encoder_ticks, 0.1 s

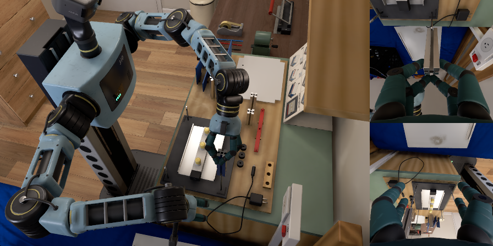R joints 124 76 -119 99 -64 88 16, 442 -347 1006, -3 32 -95, -100 -9 0, 100, tips 18 -58 131, 19 58 131, -19 58 131, -19 -58 131. L joints 112 -14 -107 43 -40 66 50, 515 -204 1080, -1 -52 -85, 100 -1 -1, 19, tips 19 18 130, 19 -17 131, -19 -7 130, -19 3 131. Torso joints 672. Base. Camera 588 -615 1793, -23 56 -79, 96 27 -9
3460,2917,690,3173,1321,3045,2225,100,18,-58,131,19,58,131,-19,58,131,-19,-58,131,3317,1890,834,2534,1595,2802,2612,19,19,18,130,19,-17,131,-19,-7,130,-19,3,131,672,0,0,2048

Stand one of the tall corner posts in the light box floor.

3460,2919,690,3173,1320,3046,2224,99,19,-58,131,19,58,131,-19,58,131,-19,-58,131,3313,1899,830,2551,1592,2794,2612,4,19,2,124,19,8,120,-19,17,117,-19,-21,116,672,0,0,2048
